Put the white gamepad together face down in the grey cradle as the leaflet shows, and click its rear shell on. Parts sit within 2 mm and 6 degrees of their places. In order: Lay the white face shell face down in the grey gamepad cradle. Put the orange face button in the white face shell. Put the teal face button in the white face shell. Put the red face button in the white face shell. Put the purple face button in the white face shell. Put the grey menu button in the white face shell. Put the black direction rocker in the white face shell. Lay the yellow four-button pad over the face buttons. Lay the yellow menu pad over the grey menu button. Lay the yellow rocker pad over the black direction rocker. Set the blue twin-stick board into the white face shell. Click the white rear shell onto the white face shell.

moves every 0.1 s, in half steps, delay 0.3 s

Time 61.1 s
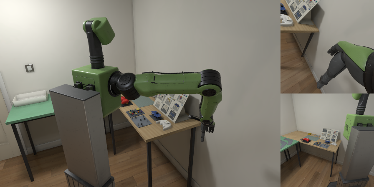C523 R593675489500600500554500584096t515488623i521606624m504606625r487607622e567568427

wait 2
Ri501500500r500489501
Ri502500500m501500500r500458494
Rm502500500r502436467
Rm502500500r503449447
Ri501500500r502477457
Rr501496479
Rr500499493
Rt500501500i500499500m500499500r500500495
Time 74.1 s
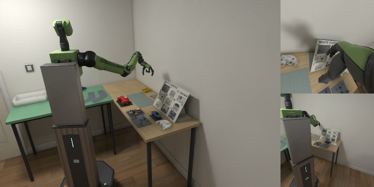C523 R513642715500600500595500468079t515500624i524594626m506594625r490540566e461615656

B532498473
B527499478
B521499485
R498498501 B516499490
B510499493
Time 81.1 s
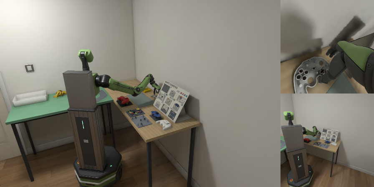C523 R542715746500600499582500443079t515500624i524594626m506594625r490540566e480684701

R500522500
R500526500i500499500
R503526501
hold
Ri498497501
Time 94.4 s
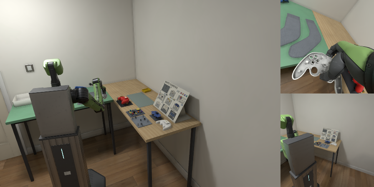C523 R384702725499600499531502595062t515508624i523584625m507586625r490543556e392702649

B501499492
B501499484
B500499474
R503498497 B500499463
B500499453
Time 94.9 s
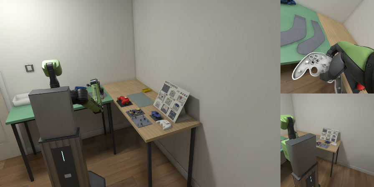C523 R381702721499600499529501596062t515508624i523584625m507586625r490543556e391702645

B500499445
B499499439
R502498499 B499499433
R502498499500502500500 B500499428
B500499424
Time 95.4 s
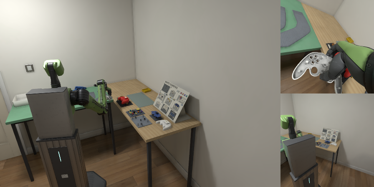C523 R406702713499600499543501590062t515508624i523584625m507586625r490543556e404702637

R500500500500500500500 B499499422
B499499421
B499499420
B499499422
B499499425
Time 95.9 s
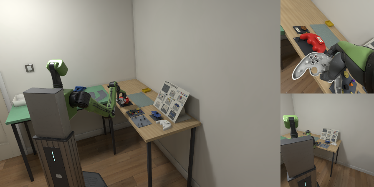C523 R446702690498600499567502575062t515508624i523584625m507586625r490543556e423702617

B500499429
B499499435
B499499442
B499499448
B499499455
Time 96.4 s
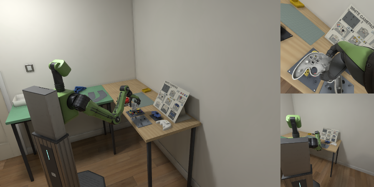C523 R480702654498600500585501552062t515508624i523584625m507586625r490543556e437702591

R499500503 B499499465
B499499474
B499499484
R499500503
Rt502522498i500489500m499489499
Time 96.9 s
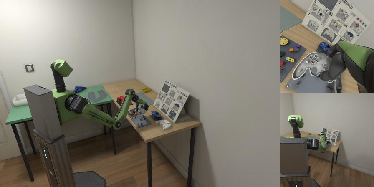C523 R496702627498600500594501535062t515508624i523584625m507586625r490543556e442702573

hold
hold
hold
R501510502500500500500 B500500500
R500520504500498500500
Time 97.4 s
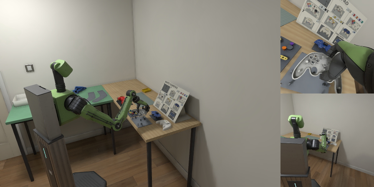C523 R497702623498600501594502533062t515508624i524584626m506586625r490543556e442702570

R498534507501496497500
R500542506503496497500
R500546504503498497500
R499542503503498497500
R499532503503498497500
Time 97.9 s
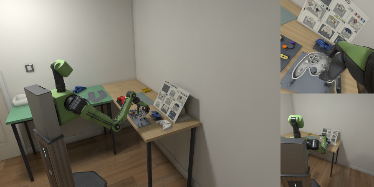C523 R498706624499600501594501534062t516508624i524584626m506586625r490543556e440704569

R499522503
R498516501
R500512500
R500508500
R500508500
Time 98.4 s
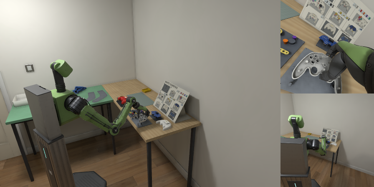C523 R498716624502600503593497536062t516508624i524584626m506586625r490543556e436709565

Rt500523498
hold
hold
Rt500517499i500492500m500491499
Rt500506500i500497500m500497500
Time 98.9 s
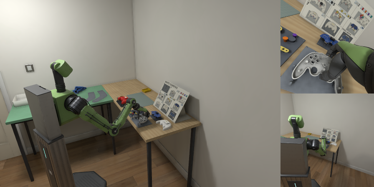C523 R498719624501600503593497536062t516509624i524584626m506586625r490543556e435710564

Rt500499500i500501500m500501500
Rt500498500i500502500m500502500
Rt500498500i500503500m500503500
Rt500497500i500504500m500504500
Rt500493500i500507500m500506500r500498504
Rt500495500i500505500m500504500r500499505
Rr500499505
Rr500499506
Rr500499505
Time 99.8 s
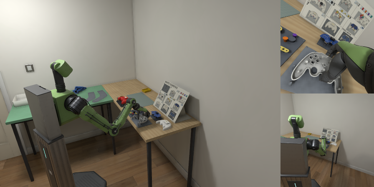C523 R498719624501600503593498536073t515503625i524590626m506591626r490543556e435710564

Rt500501500r500499504
hold
hold
R500488500
R500476500
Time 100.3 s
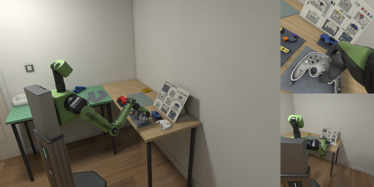C523 R498719624501600503593497536078t515500624i524593626m506593626r490541565e435710564

R498464501
R498460501
R500466500
R500474500
hold
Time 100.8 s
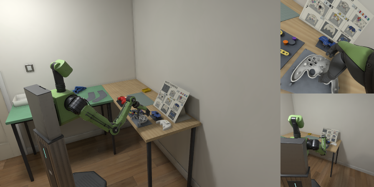C523 R497713624502600503593497536078t515500625i524593626m506593626r490540566e437708566

R500496500
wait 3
Rt500498500i499502500m500494499
Rt500495500i496506500m499476491
Rt500491500i493510499m499456470
Rt500490499i493510498m500459455
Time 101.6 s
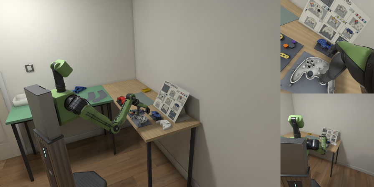C523 R497709624502600503593497536078t515500625i524593626m506593626r490540566e439706568

Rt500492498i495506498m501476460
Rt500496499m501493478
Rm500499492
hold
Rt500505501i500496501
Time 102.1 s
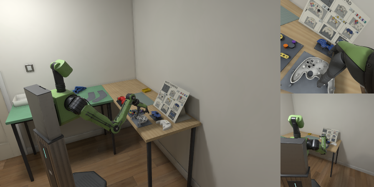C523 R497709624502600503593497536071t515489623i516605624m506545582r490540566e439706568

R497500510500498500500t500512502i500489502
R494500519500494500500t500512501i500489501
R492500531498488501500t500513500i500486500
R488500541498484501500t500510500i500489500
R484502553498478501500t500511500i500488500
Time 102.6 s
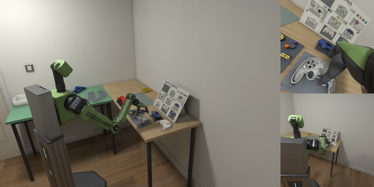C523 R497709626501600503593497537060t515496625i516598625m506544574r490540566e438706568

R482502565498474501500t500513500i500487500
R478502577498470501500t500511500i500488500
R474502585498470501500t500510500i500488500
R475502582500472500500t500509500i500489500
R477502575500476500500t500509500i500495500
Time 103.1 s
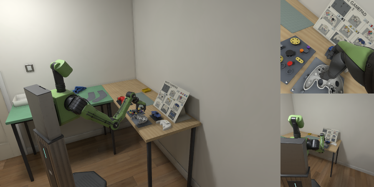C523 R494709637500600501585499552036t515512625i516580625m506544574r490540566e436704578

R480502561500480500500t500501500
R482502549500484500500t500505499i500493499m500500499
R488502537502490499500i499497500m501500500
R492500524502494499500t500507499i500494499
Rt501515496i502488496m500500497r500500498
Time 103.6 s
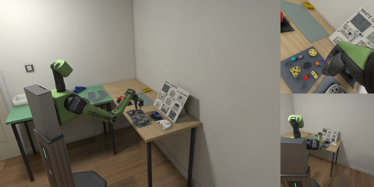C523 R487710659500600500569500572017t515524625i516568626m506543574r490540566e432697591

Rt500501500i500498499m499500500r500500501
R498500501t500496501i499505501r500500501
Rt499492502m500500502
R500502500
R500510500
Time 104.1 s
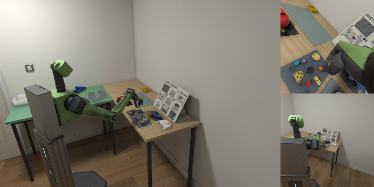C523 R486710664500600500566500575002t516534623i516558623m506543573r490540565e430695594

R500520500
R500532500
R500540500498500501500
R501536502
R501526502
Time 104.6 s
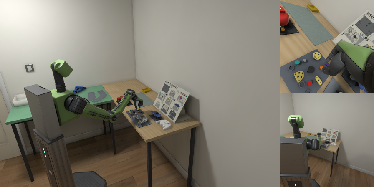C523 R486713664500600500566500575011t515528624i515564625m506544574r490540566e430696594

R500518500
R499514498
hold
hold
hold
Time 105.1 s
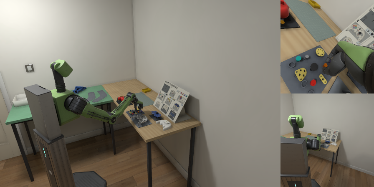C523 R486721664499600500566501575011t515528624i515564625m506544574r490540566e429699592

hold
Rt500504500i500497500
Rt500505500
Ri500496500
Rt500504500i500496500
Rt500503500i500496500
Rt500503500i501496500
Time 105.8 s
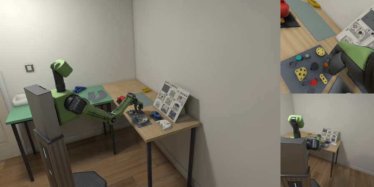C523 R486721664500600500566501575006t515532624i515562625m506543574r490540566e428699592

Rt500502499i500498499m500500499r500500499
Rm500500498r500500498
Rm500500497r500500497
Ri500498500
Rm500500498
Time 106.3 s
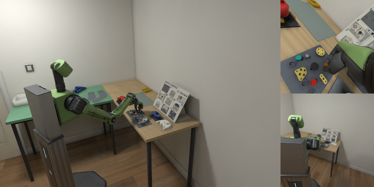C523 R486721664500600500566501575003t515533624i516559625m506544574r490540566e428699592

hold
hold
R500490500
R500478500
R500464500
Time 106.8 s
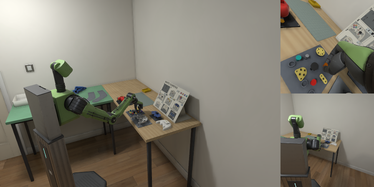C523 R486721664500600500566501575004t515533624i516560626m506544571r490540563e428699592

R502458493
R509460473500508500500
R518466451500516500500
R525480431500522500500
R527492419500526500500
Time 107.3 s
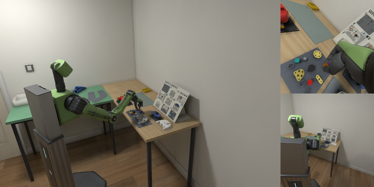C523 R486713662500600500567500575004t515533624i516560626m506544571r490540563e430697593

R526502422500526500500
R523502431498524501500
R518506446498518501500
R514512458500514500500
R509516478500508500500
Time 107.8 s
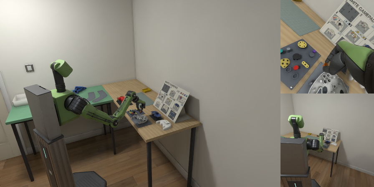C523 R493710643500600500581500558004t515533624i516560626m506544571r490540563e434702583

R504516492
R501510497
hold
R500500500500500500500
hold
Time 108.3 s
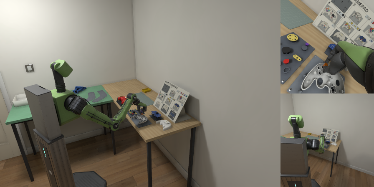C523 R496713636500600500586500551004t515533624i516560626m506544571r490540563e436705576

hold
R498502501
R501504502
R501506502
R500508500
R498510501
R500510500
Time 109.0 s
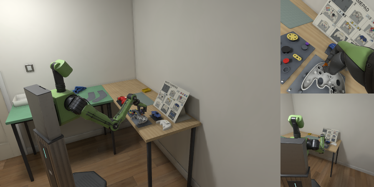C523 R496714636500600500586500551004t515533624i516560626m506544571r490540563e436705576

hold
hold
hold
Rt500501500
Rt500501500i500501500
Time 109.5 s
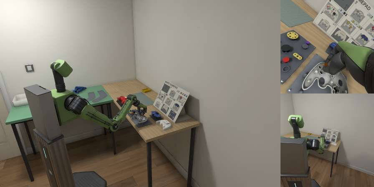C523 R496716636500600500586500551004t515533624i516560626m506544571r490540563e435706575

Rt500498500i500502500
Rt500497500i500503500
hold
Rt500499500
Rt500501500i499502500
hold
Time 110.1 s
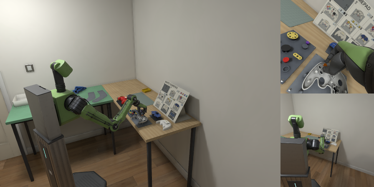C523 R496716636500600500586500551007t515531624i516561626m506544571r490540563e435706575

hold
hold
hold
R498490501t500498500i500501500
R497480503
